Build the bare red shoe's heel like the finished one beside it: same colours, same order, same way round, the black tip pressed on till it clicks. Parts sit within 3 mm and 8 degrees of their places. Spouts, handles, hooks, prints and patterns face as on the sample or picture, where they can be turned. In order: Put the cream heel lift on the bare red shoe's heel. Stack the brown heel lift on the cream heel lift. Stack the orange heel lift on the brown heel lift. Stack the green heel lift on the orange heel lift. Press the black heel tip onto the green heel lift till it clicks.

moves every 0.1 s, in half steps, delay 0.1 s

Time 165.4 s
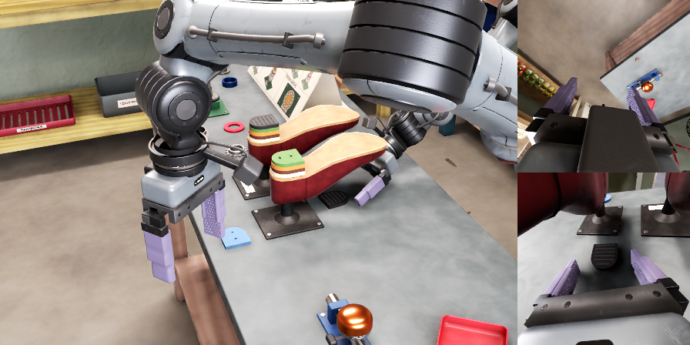C531 R537712579426545450444500583094e638620611 L470634425500600500555500584094e524547377

R521488513
R529482519
R529484519
R519488513
R511494507
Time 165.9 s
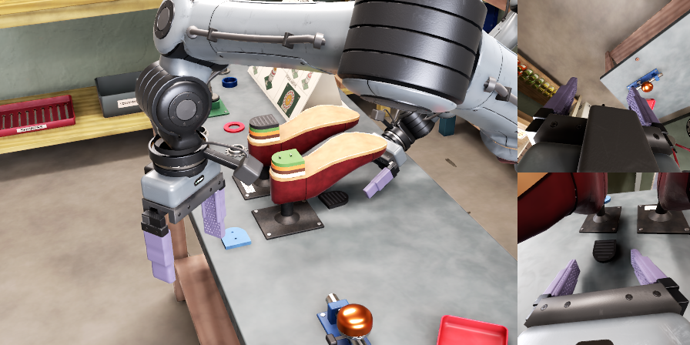C531 R542708583426545450444500583094e643616612 L470634425500600500555500584094e524547376

hold
hold
hold
R508492506
R519486513500498500500
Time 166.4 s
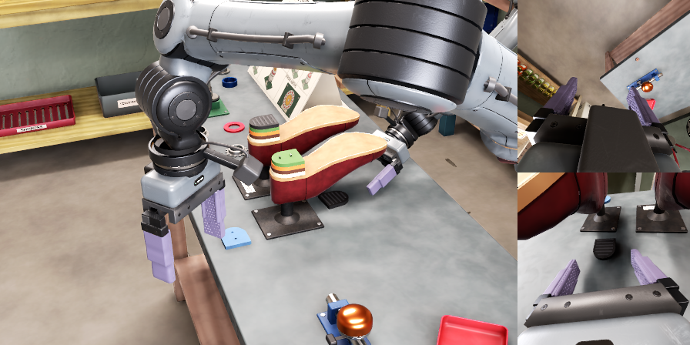C531 R544708584426545450444500583094e645616613 L470634425500600500555500584094e524547376

R520484517500494500500
R510484514500490500489
R486492502499486498500
R467504487499482498500
R460514477500484500500
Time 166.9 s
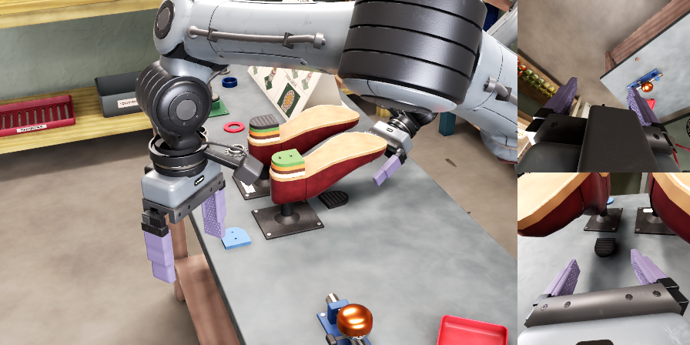C531 R546704587430546445438500578094e645613613 L470634425500600500555500584094e524547377

R467518472500490500500
R480514481500494500500
R489508491
hold
hold
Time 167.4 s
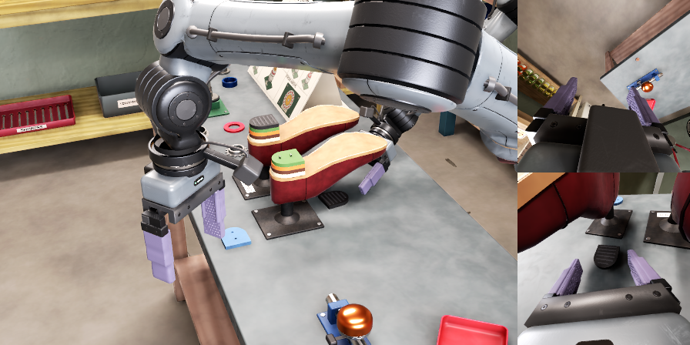C531 R538707582436545438431500572083e635616612 L470634425500600500555500584094e524547377

hold
R492504494
R483510486
R477516478500502500500
R475518478
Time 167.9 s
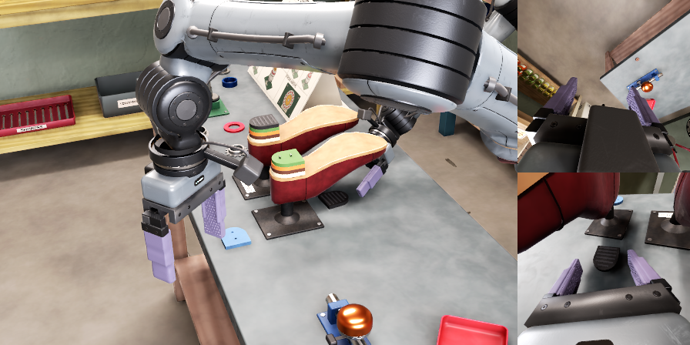C531 R537708580436545438431500572083e634617612 L470634425500600500555500584094e524547377

R480514483
R486508489
R494504493
hold
hold
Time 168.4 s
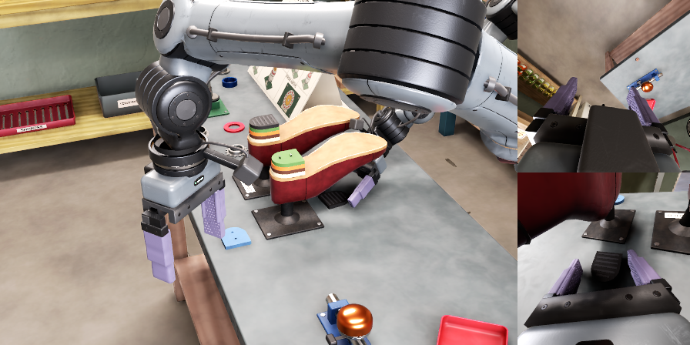C531 R532712576435545439431500573083e630621610 L470634425500600500555500584094e524547377

R501500502500500500460
R500500500500500500460
R500500500500500500460
hold
R500500500500500500466
hold
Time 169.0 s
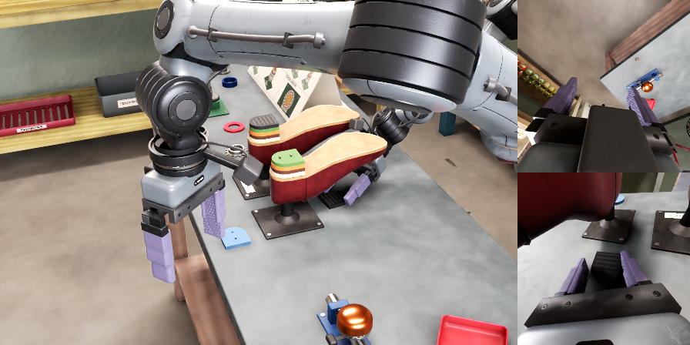C531 R532712576435545439432500573053e630621610 L470634425500600500555500584094e524547377

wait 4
R500500500500500500540
R500500500500500500540
R500500500500500500540
R500500500500500500540
R500500500500500500540
R500500500500500500538
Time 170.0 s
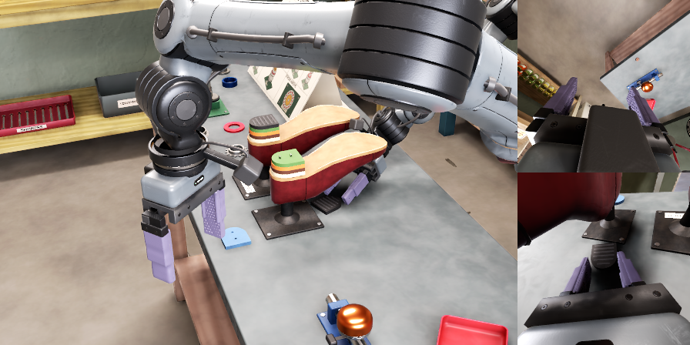C531 R532712576435545439432500573056e630621610 L470634425500600500555500584094e524547377

hold
hold
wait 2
R505498503
R511494509e506486505
R518488518
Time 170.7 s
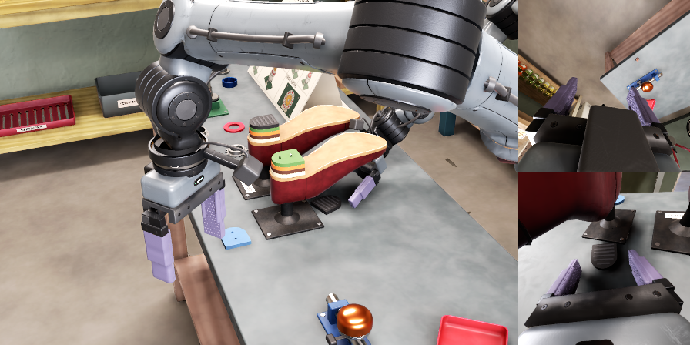C531 R532711576435545439432500573087e630621610 L470634425500600500555500584094e524547377

R524482524
R525484522
R519488515
R509492508
hold
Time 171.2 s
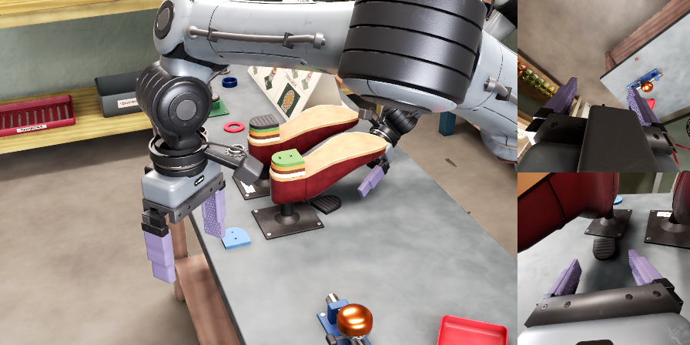C531 R538708581435545439432500573087e635616612 L470634425500600500555500584094e524547376

hold
hold
R489504493497504503507
R481508485495508506500
R477512480493512506500
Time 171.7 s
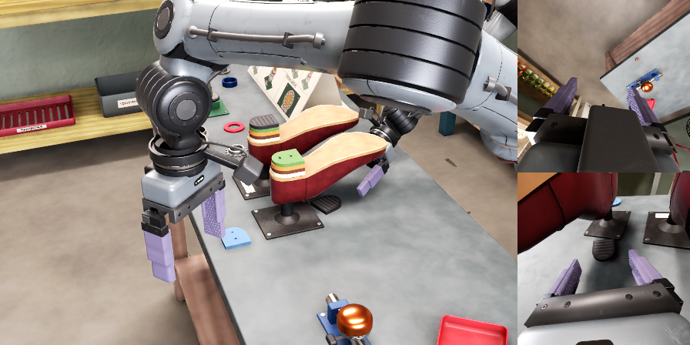C531 R537708580433544440433500574087e635617612 L470634425500600500555500584094e524547376

R478510484492512507500
R479508485492510507500
R477506486495510506500
R473506487497506503500
R469504488
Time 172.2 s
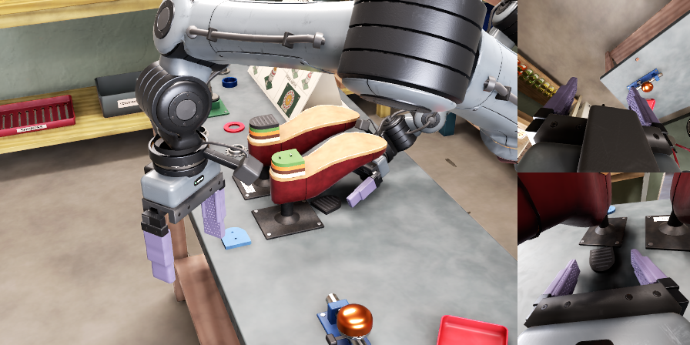C531 R531710576426536444440502580094e634624609 L470634425500600500555500584094e524547377

R467504489
R470504490
R477504492
R481500493
R491500497
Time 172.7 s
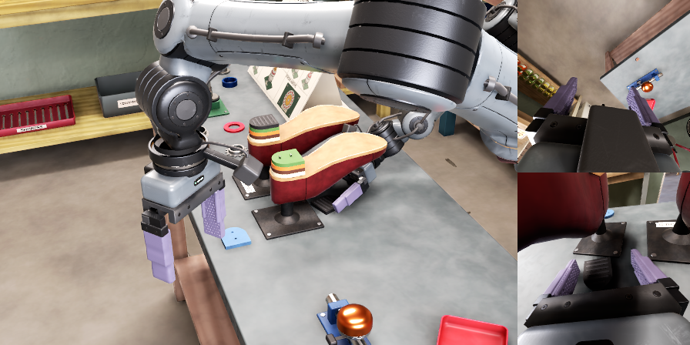C531 R523711573425536444440502580094e628628607 L470634425500600500555500584094e524547377

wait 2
R500500500
hold
R500500500500500500460
R501500502500500500460
R502500501500500500460
R502500499500500500460
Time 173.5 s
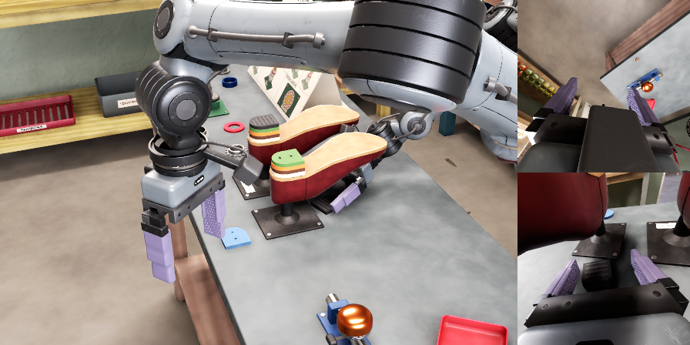C531 R522711573425536444440502580093e627628606 L470634425500600500555500584094e524547376

R500500500500500500468
hold
hold
hold
hold
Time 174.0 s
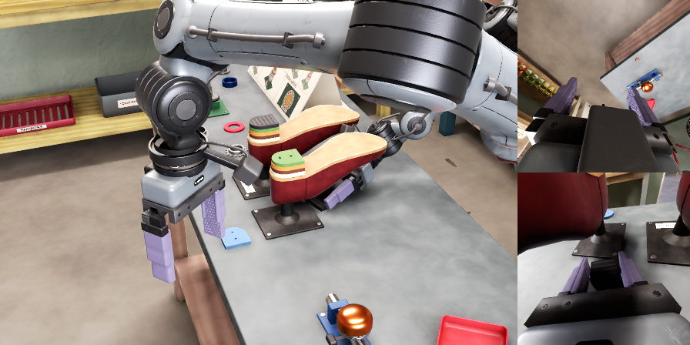C531 R522711573425536444441502580052e627628606 L470634425500600500555500584094e524547376

hold
R502500499500500500493
R502500499500500500504
R504500501
R505500503
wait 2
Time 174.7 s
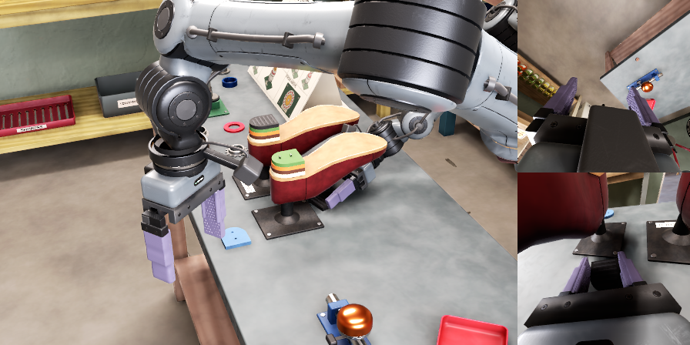C531 R523711573425536444441502580051e627628607 L470634425500600500555500584094e524547376

hold
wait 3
R511500503
R525500507
R544500514
R558500518
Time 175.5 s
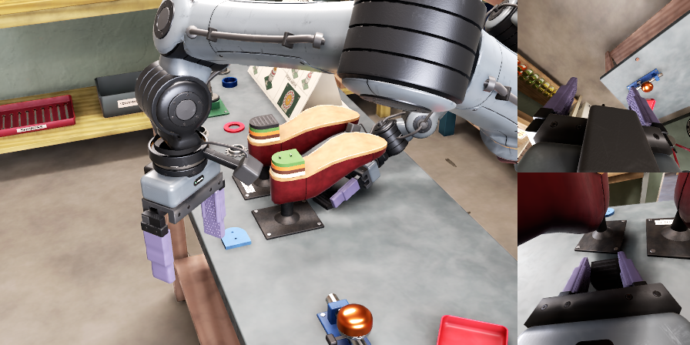C531 R527711574425536444441502580051e630627607 L470634425500600500555500584094e524547376

R561500521
R559500522
R557500523
R556502525
R556500525
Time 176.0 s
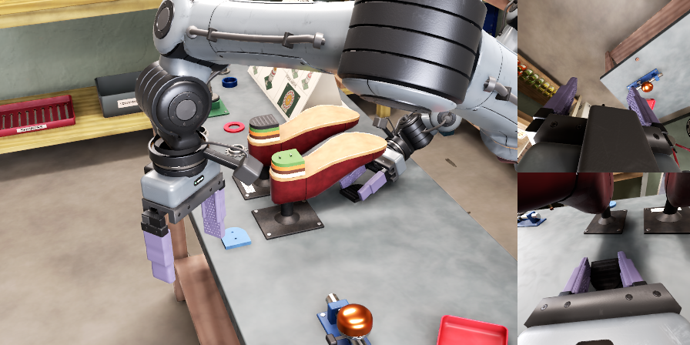C531 R543711581425536444441502580051e641623610 L470634425500600500555500584094e524547376

R554500528
R553500530
R553500532
R553500530
R548500527
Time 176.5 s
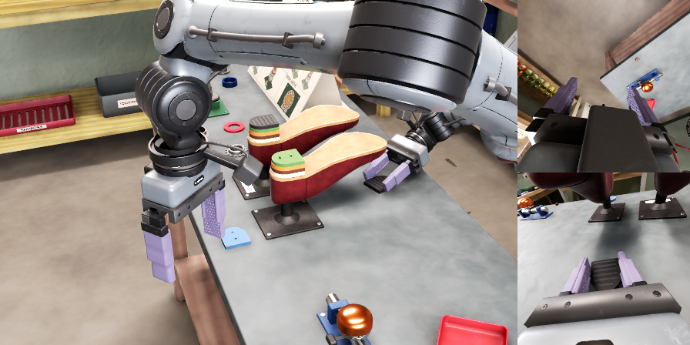C531 R558711589425536444441502580051e651620611 L470634425500600500555500584094e524547376

R535500521
R523500514500500500515
R511500507
hold
hold
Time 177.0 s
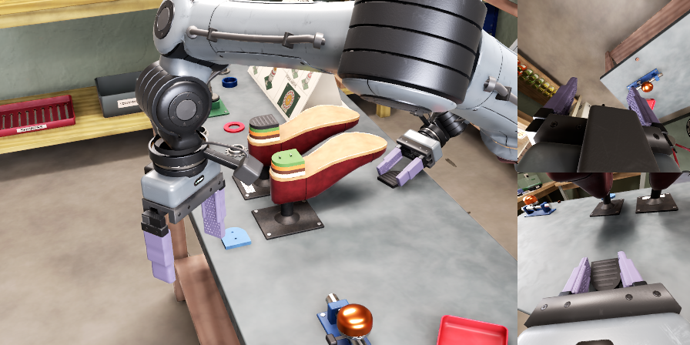C531 R565711593425536444441502580054e656618611 L470634425500600500555500584094e524547376

hold
hold
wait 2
R503486503
R509472508501506498500
R511474516505528490500e542460502
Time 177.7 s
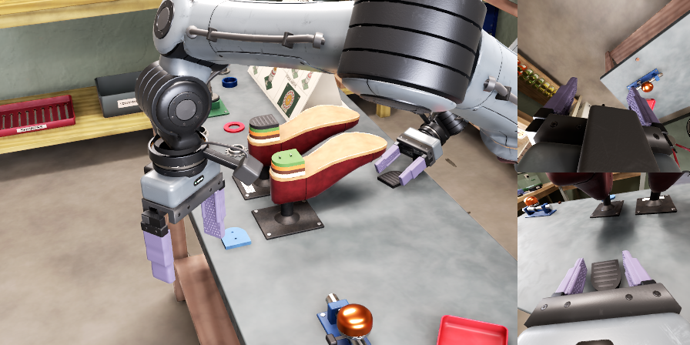C531 R565709594425536445441502581066e657617611 L470634425500600500555500584094e524547376

R510484520509550483500
R506490521508568477500
R506494521506578471500
R508496520503580468500
R511496522499580469500
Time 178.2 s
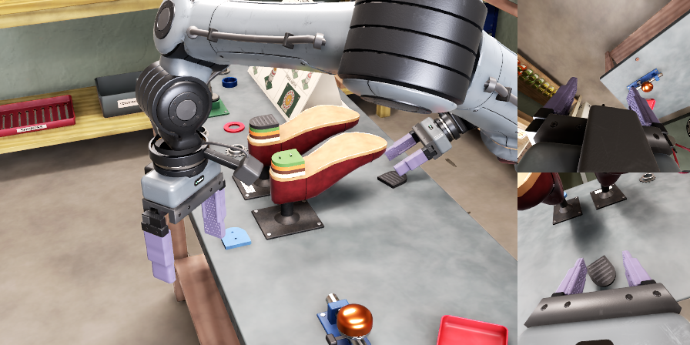C531 R568705599417556494495503600066e671607609 L470634425500600500555500584094e524547376

R515496521493582471500
R517496516489580470500
R514496511489566476500
R509498510491550484500
R508500506490544486500
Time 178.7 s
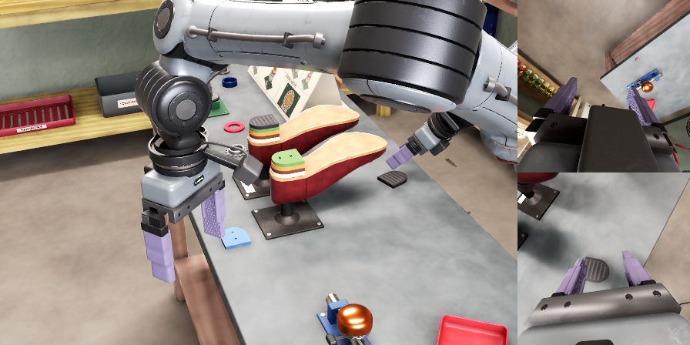C531 R571704603446575538560503580066e668608610 L470634425500600500555500584094e524547377

R507500504490542486500
R507498504488542489500
R507498504486544489500
R509498503486544489500
R508500500483548491500e418518504
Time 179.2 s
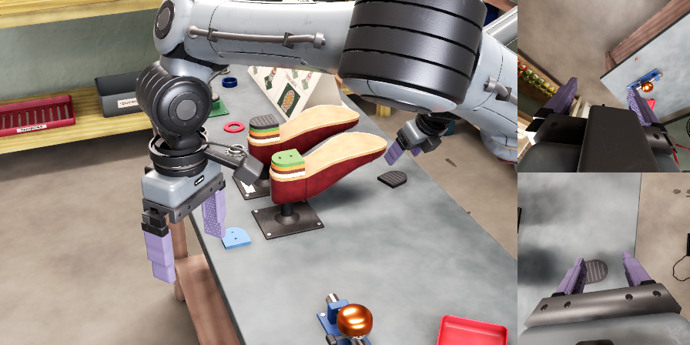C531 R573703604471584545587503549066e654612613 L470634425500600500555500584094e524547377

R509500495478560490500e407506505
R508500493474570491500e407486503
R503504489471578494500e420466505
R500508485468582499500e439456504
R495510485468582505500e464452505
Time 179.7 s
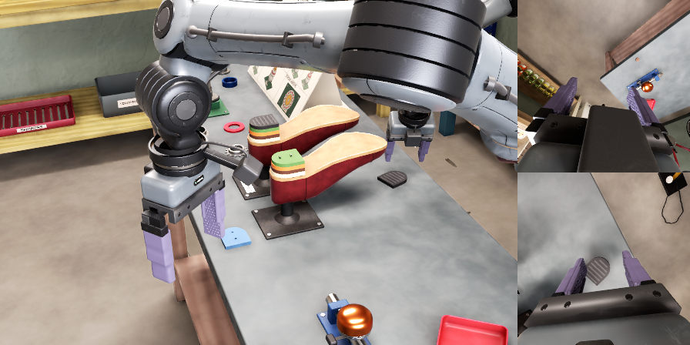C531 R575704602501595532599503489066e633610613 L470634425500600500555500584094e524547377

R493510483469580509500e485458505
R489510484472576512500e507480504
R483512486477570515500
R481512487484556515500
R482512489489540512500
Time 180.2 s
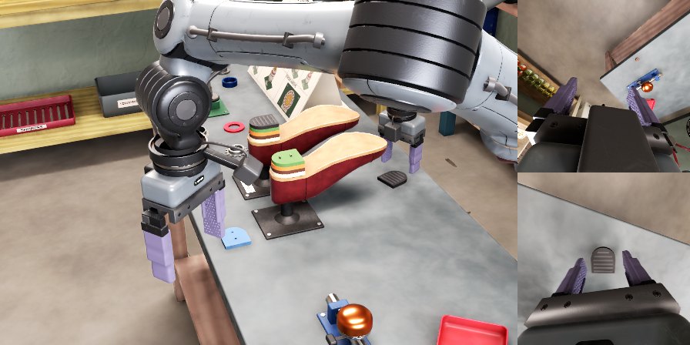C531 R572707598504600504567500426066e630603614 L470634425500600500555500584094e524547377

R483510493493520506500
R489506497
R493502498
hold
hold
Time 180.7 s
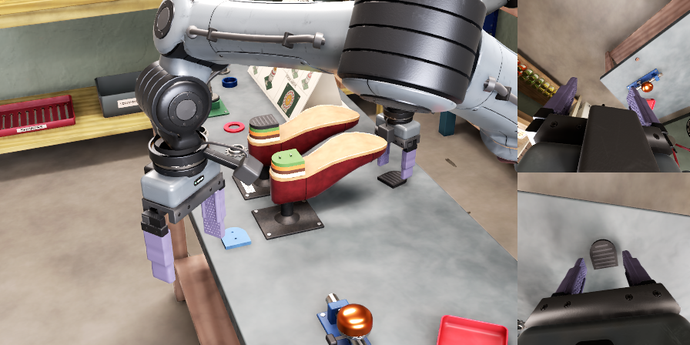C531 R569709596500600500557500418066e631605614 L470634425500600500555500584094e524547376

R500502500
R500514500
R500528500
R502530499
R502522499
R501512502
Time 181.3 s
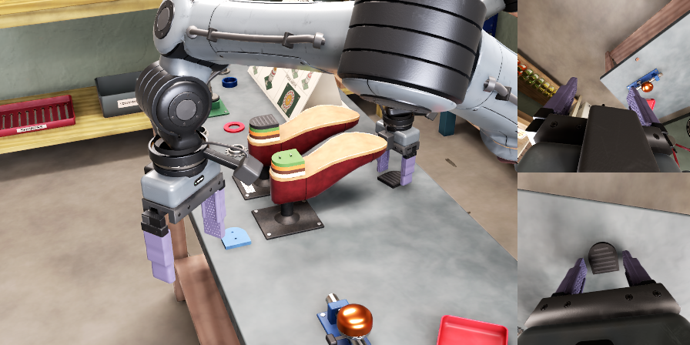C531 R569713596500600500557500418066e630608614 L470634425500600500555500584094e524547377

hold
hold
R500500500502498499475
hold
R499500498500500500500
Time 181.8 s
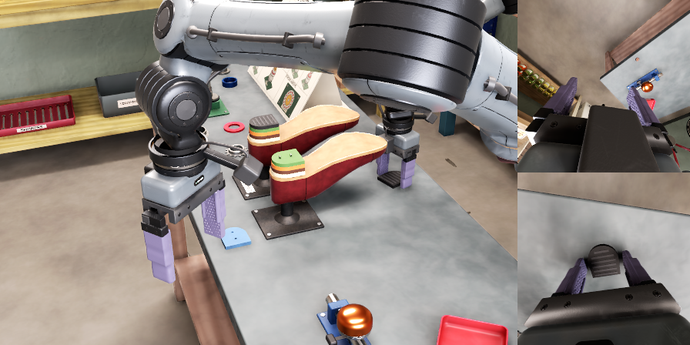C531 R569715596500600500557500418066e630609613 L470634425500600500555500584094e524547377

hold
hold
hold
hold
hold
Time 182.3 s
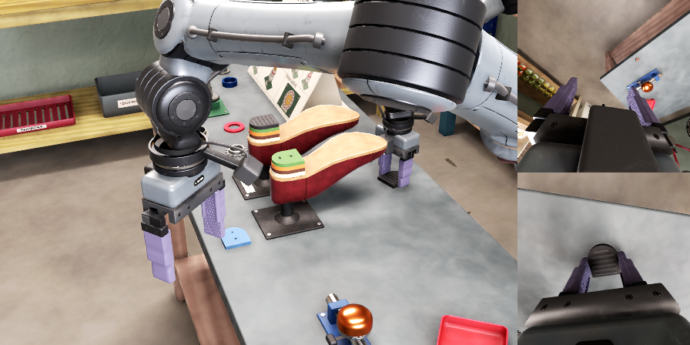C531 R569715596500600500557500418051e630609613 L470634425500600500555500584094e524547377

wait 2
R501482502
R502460501500498500500
R504428501500490500500
R506402500500476500500e524448510
R504394499500452500500e517442507
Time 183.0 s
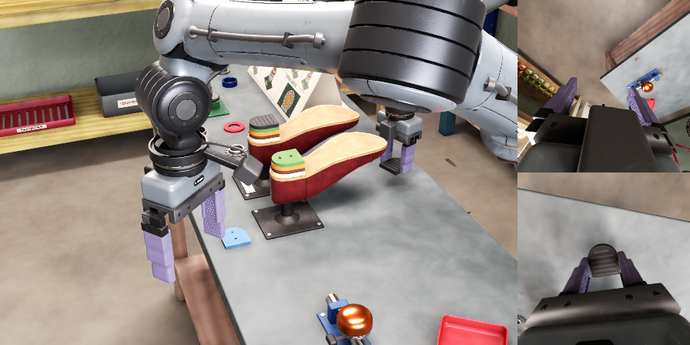C531 R570703596500600500562501422051e633605614 L470634425500600500555500584094e524547377

R498398494499430498500e506432505 Le500500500
R490408486499418498500e487420500
R478418482499412498500e476418497
R463432476500412500500e459426489
R449444469500412500500e443434484
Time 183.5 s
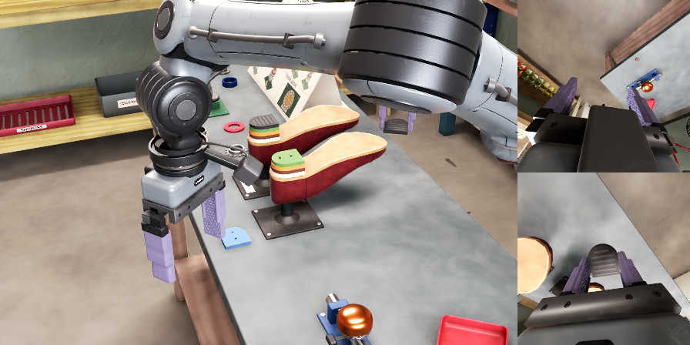C531 R567678593500600500598500482051e632585615 L470634425500600500555500584094e524547376

R440454466500412500500e434452480
R435464465500414500500e430466477
R432474462500414500500e430474475
R428480461500414500500e426476470
R425484460501412502500e427478466
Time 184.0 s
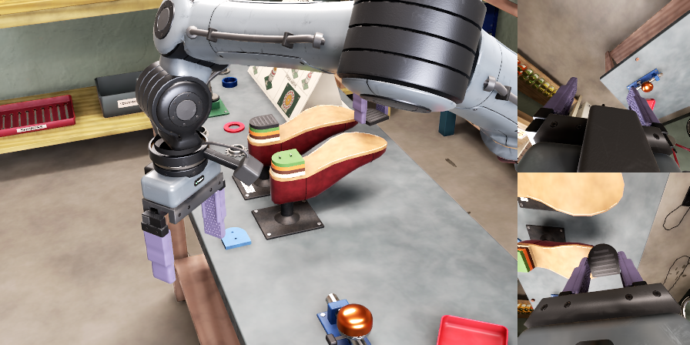C531 R549667583500600500579500561051e615572609 L470634425500600500555500584094e523547377

R426488462501412502500e428482461
R426494462500412500500e428484457
R424496462500412500500e427490453
R416498458501416502500e426498449
R411504454501424502500
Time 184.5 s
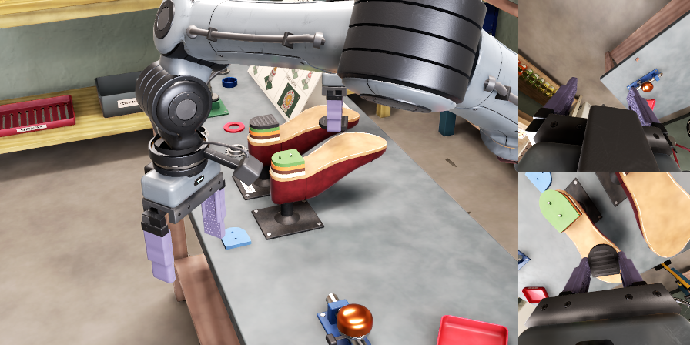C531 R529665571500600500508500600051e595567597 L470634425500600500555500584094e524547377

R406512453500444500500
R411518456500468500500
R434524468499486502500
R461530481501496502500
R483522493500500500500
